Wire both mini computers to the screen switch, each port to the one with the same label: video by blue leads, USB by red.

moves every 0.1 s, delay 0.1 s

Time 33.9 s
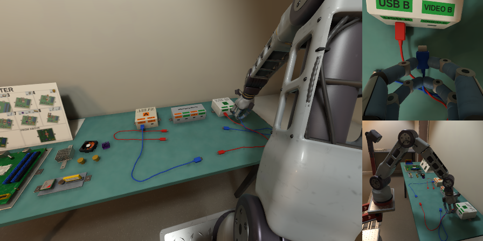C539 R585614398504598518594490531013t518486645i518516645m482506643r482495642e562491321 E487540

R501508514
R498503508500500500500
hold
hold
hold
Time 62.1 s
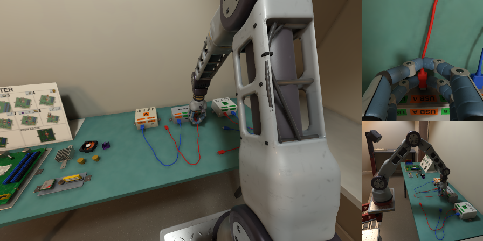C539 R521619393500600501403500478000t518495643i518505643m482513645r482487645e532492324 E487540

R499500504
R500500503
hold
hold
R499500505
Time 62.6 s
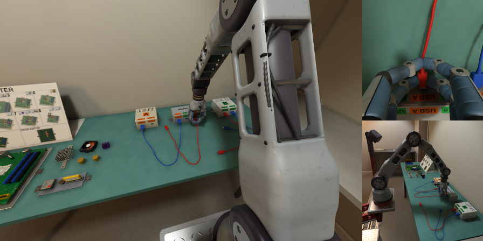C539 R521619394500600500402500478000t518495643i518505643m482513645r482487645e532492324 E487540

R498500508
R498500510
R498500509
hold
hold
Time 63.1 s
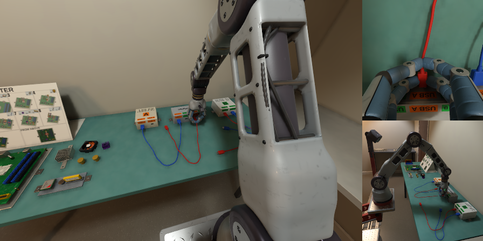C539 R521620395500600500402500478000t518495643i518505643m482513645r482487645e532493326 E487540

R500499503
R501500499
R501500498
hold
hold
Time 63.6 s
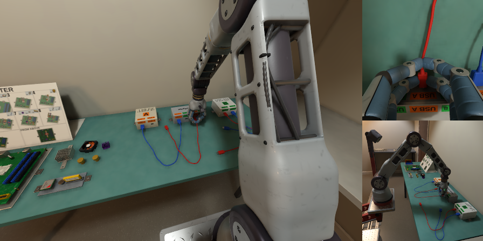C539 R521620394500600501402500478000t518495643i518505643m482513645r482487645e532492325 E487540

R500500501t500523485i500464473m500458470r500544469
R500500502t500509495i500482489m500475487r500527486
Rt500490502i500506501m500499499r500502499
Rt500483504i500516503m500509502r500492501
R500500501t500482504i500519504m500510502r500491501
R500500500t500489502i500514503m500509501r500491501
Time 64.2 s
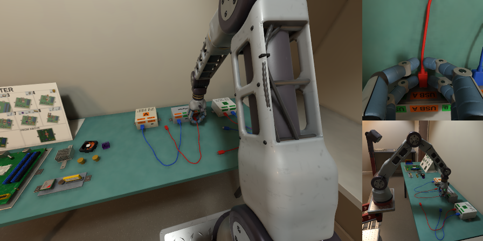C539 R521619395500600501402500478013t518484645i518513645m482517646r482483646e532493325 E487540

R500499499t500497500i500505501m500504500r500496500
R500497499t500501500m500500499r500499500
R499491497m500498500r500501500
R496484494501499500500m500499500
R488478487510499502500
